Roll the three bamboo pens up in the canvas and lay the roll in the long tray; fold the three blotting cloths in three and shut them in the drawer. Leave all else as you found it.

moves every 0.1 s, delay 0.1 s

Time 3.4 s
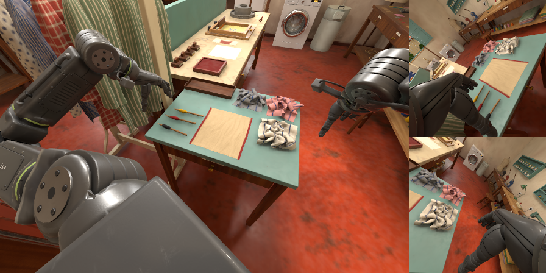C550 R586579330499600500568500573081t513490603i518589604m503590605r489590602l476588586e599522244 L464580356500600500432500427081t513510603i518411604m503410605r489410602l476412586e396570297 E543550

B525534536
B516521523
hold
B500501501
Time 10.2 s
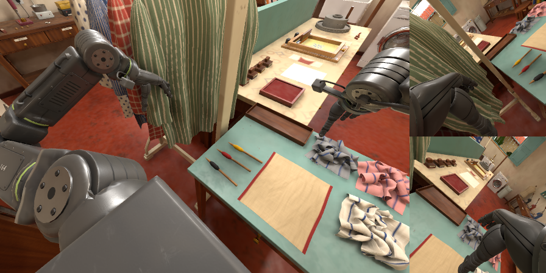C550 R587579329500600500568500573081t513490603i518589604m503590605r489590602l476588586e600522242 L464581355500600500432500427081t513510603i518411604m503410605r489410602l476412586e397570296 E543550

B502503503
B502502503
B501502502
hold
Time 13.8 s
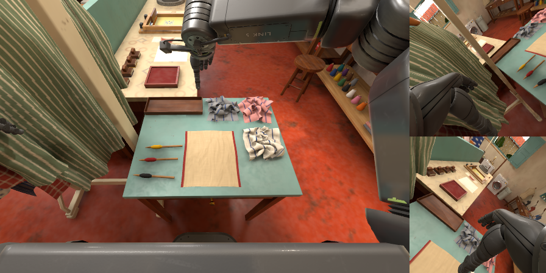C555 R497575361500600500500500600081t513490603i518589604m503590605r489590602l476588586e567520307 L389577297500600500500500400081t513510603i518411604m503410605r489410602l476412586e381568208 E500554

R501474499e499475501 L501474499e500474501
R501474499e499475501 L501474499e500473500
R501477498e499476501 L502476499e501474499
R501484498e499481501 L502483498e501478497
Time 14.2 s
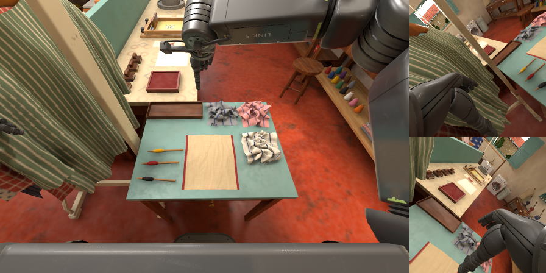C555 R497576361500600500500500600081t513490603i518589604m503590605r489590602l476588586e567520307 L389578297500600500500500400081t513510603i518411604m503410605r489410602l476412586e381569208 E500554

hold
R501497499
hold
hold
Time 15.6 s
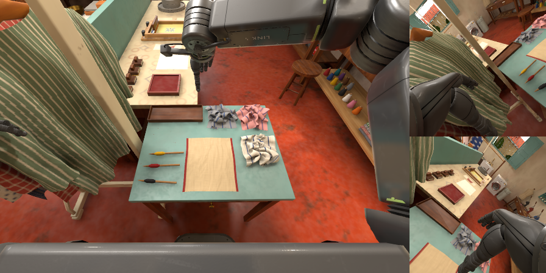C555 R497577361500600500500500600081t513490603i518589604m503590605r489590602l476588586e567521307 L389579296500600500500500400081t513510603i520411604m505410605r491464575l481460580e382568207 E500554

Lr500500497l500500494
L503502499t500496501i500507501m500504500l500500497
L507512500t500490501i500513501m500510500
L512524501500501500500t500489501i500514501m500512500
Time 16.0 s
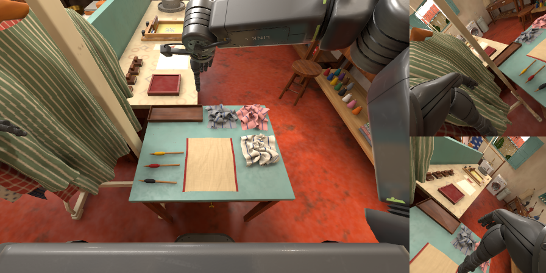C555 R497577361500600500500500600081t513490603i518589604m503590605r489590602l476588586e567521307 L390579297500600500500500400081t513510603i520413605m505411605r492466556l482468551e382568207 E500554

L518538501t500487500i500512500m500512500
L524546502500502500500t500488500i500511500m500512500e508516494
L527550503t500488500i500511500m500512500e509521497
L530549505501502500500t500487500i500510500m500512500e509525501
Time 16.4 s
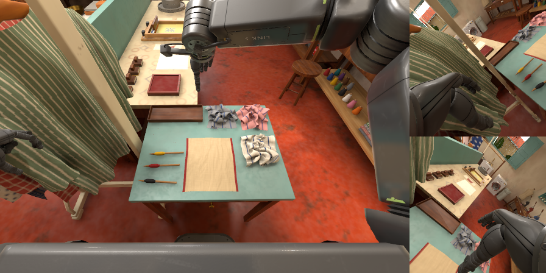C555 R497577361500600500500500600081t513490603i518589604m503590605r489590602l476588586e567521307 L393588297500600499499499400058t513497605i520428606m505424605r492466556l482468550e383571204 E500554

L531548505t500495500i500505500m500505500e508523503
L532547506501502500500t500497500i500503500m500505500e508525506
L532546506t500497500m500503500e506520509
L534544507500502500500t500493499i500505499m500504499r500500499
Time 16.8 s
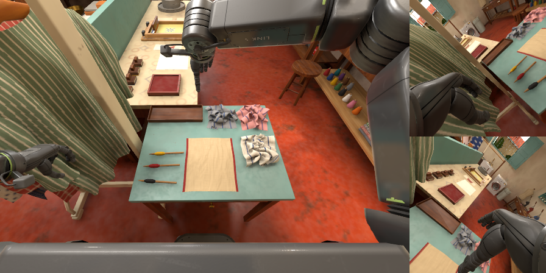C555 R497577361500600500500500600081t513490603i518589604m503590605r489590602l476588586e567521307 L403606299500600500497500400036t513485605i520438606m505436605r492466556l482468550e386580205 E500554

L534543507500502500500t500499500i500501500m500501500
L535542507t500499500
L537541507
L540539509501501500500
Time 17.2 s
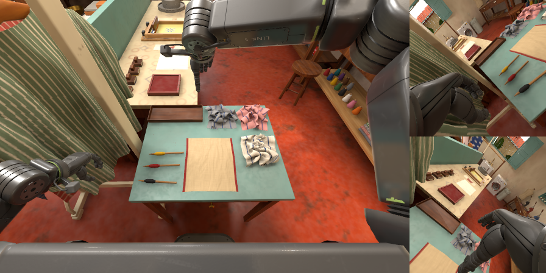C555 R497577361500600500500500600081t513490603i518589604m503590605r489590602l476588586e566521307 L416624302500600500495500400030t513482604i520441605m505439605r492466555l482468550e387584210 E500554

L544536511r500500501
L548534513e521543528
L551533514
L553532515
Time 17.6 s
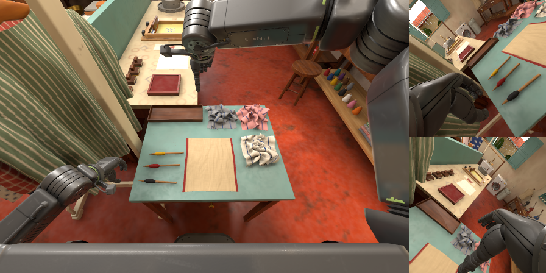C555 R497577361500600500500500600081t513490603i518589604m503590605r489590602l476588586e566521307 L428636306499600500494500400030t513482604i520440606m505439605r492466555l482468550e390595218 E500554

L550533514
L543535511
L532539507
L521541504
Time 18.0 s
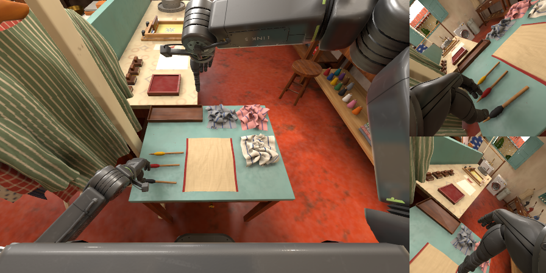C555 R497577361500600500500500600081t513490603i518589604m503590605r489590602l476588586e566521307 L447649311499600500494500400030t513482604i520440606m505439605r492466556l482468550e403611226 E500554

L512539501
L506531499
L503518498
hold
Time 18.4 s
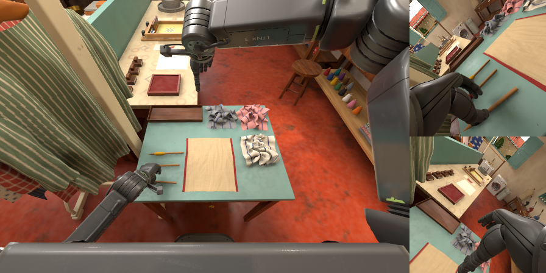C555 R497577361500600500500500600081t513490603i518589604m503590605r489590602l476588586e566521307 L452663312500600500494500400030t513482604i520440606m505439605r492466556l482468550e410616226 E500554

L501502499
hold
hold
L500505500
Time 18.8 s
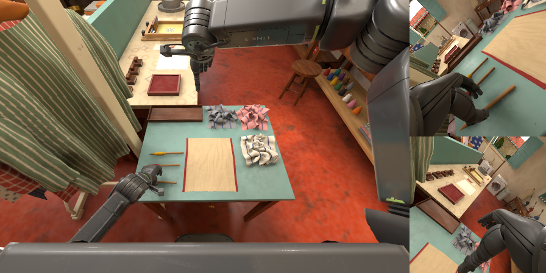C555 R497577361500600500500500600081t513490603i518589604m503590605r489590602l476588586e566521307 L452665312500600500494500400030t513482604i520440606m505439605r492466556l482468550e411616225 E500554

L499511500
L498516501
L498516501
L499511500
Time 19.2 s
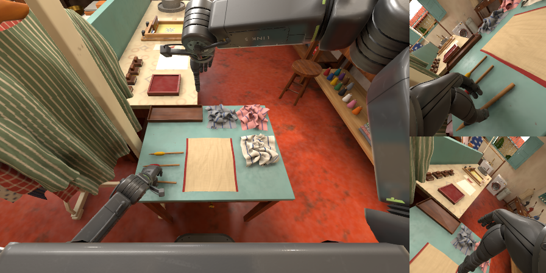C555 R497577361500600500500500600081t513490603i518589604m503590605r489590602l476588586e566521307 L452668313500600500494500400030t513482604i520440606m505439605r492466556l482468550e412616225 E500554

hold
hold
hold
hold
hold
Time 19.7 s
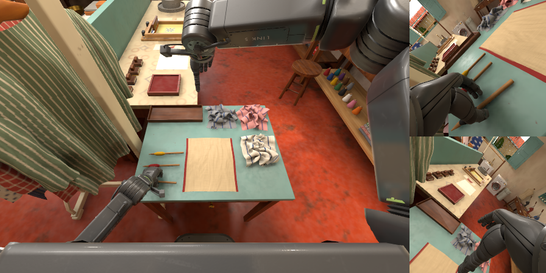C555 R497577361500600500500500600081t513490603i518589604m503590605r489590602l476588586e566521307 L452671313500600500494500400030t513482604i520440606m505439605r492466556l482468550e412617225 E500554

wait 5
L501500499
L501501499
L501502499
L500502499
L500502499
L500502499
